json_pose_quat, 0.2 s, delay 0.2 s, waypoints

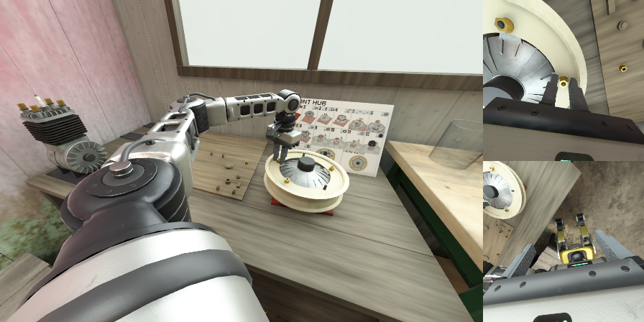R 341 25 488, 0 0 -100, 0 -100 0, 110. L 463 441 111, 0 0 -100, -12 99 0, 21. Base. Head 60 35. Camera 85 76 450, 42 71 -57, 86 -51 0
{"right": {"position": [0.341, 0.025, 0.488], "rotation": [0.000, -1.000, 0.000, 0.000], "gripper": 0.110}, "left": {"position": [0.463, 0.441, 0.111], "rotation": [0.002, -0.059, 0.998, -0.002], "gripper": 0.021}, "base": [0.000, 0.000, 0.000], "head": [1.040, 0.602]}

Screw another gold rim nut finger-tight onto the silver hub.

{"right": {"position": [0.340, 0.025, 0.488]}, "left": {"position": [0.452, 0.447, 0.138], "rotation": [0.002, -0.061, 0.998, -0.002], "gripper": 0.032}, "head": [1.038, 0.601]}
